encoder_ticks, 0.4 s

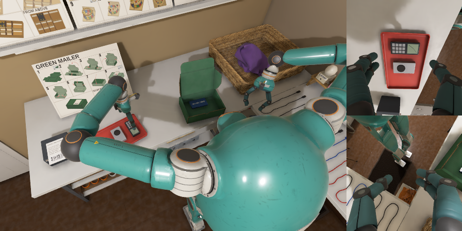R joints 86 92 -93 122 123 -66 -1, 286 -262 147, -32 37 -87, 81 58 -5, 51, tips 0 -35 146, 12 34 146, -12 33 146. L joints 69 75 -65 98 88 -81 50, 463 341 110, -2 0 -100, -98 -20 2, 111, tips 0 65 146, 12 -64 147, -12 -64 147. Torso joints 479. Base. Camera -119 346 936, 52 -22 -83, -37 -93 2
3031,3096,986,3438,3447,1298,2040,51,0,-35,146,12,34,146,-12,33,146,2837,2896,1304,3163,3054,1123,2621,111,0,65,146,12,-64,147,-12,-64,147,479,0,0,2048

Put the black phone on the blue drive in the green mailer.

3031,3095,987,3437,3448,1298,2039,51,0,-35,146,12,34,146,-12,33,146,2817,2875,1295,3153,3027,1147,2629,105,0,61,146,12,-61,147,-12,-61,147,479,0,0,2048
